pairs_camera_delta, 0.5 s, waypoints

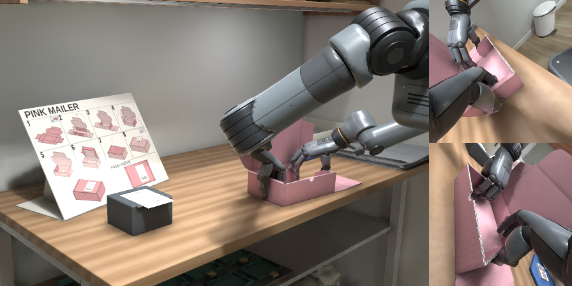R 283 99 1563, -20 86 47, -97 -23 1, 48, tips 17 15 124, 26 79 125, 6 79 124, -15 78 121. L 146 142 1441, -15 98 15, -78 -3 -62, 4, tips 17 -43 121, 25 -63 123, 6 -64 123, -14 -63 121. Base. Camera 1292, 1 -97 -23

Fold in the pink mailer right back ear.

R: position x=+28 y=-7 z=+12 rotation rx=-1.9 ry=+0.7 rz=+0.0 grip=-1 thumb thumb_x=+0 thumb_y=+1 thumb_z=+0 index index_x=+0 index_y=+0 index_z=+0 middle middle_x=+0 middle_y=+0 middle_z=+0 ring ring_x=+0 ring_y=+2 ring_z=-1 | L: position x=-2 y=+12 z=+0 rotation rx=-0.9 ry=-0.1 rz=+0.0 grip=-4 thumb thumb_x=+4 thumb_y=-25 thumb_z=-12 index index_x=-1 index_y=+13 index_z=-5 middle middle_x=+0 middle_y=+5 middle_z=-1 ring ring_x=+0 ring_y=+3 ring_z=-1 | base forward=+0 left=+0 turn_left=+0.0
